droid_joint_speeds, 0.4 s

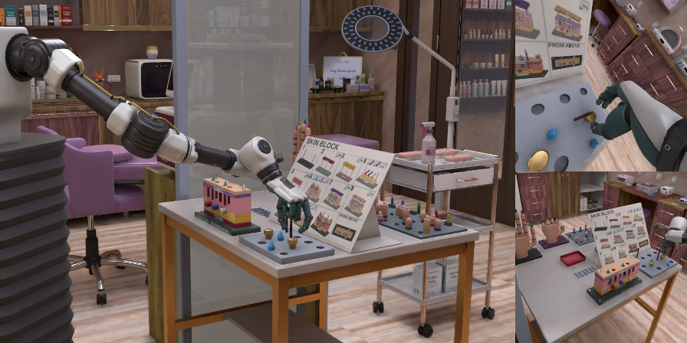R joints 0 56 58 22 -61 80, 279 -769 80, 0 0 -100, -4 -100 0, 37, tips 15 21 124, 24 72 126, 6 73 125, -10 40 66, -21 39 59. Torso joints 438. Base. Camera -1438 -1453 588, 89 41 -19, 42 -91 0

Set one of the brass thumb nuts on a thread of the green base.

[0.25, -0.22, -0.38, -0.24, 0.21, -0.12, 0.74, 0.000, 0.015, 0.000, 0.000, -0.018, 0.000, 0.000, -0.014, 0.002, 0.000, 0.000, 0.000, 0.000, 0.000, 0.000, 0.000, 0.000, 0.000, 0.000]
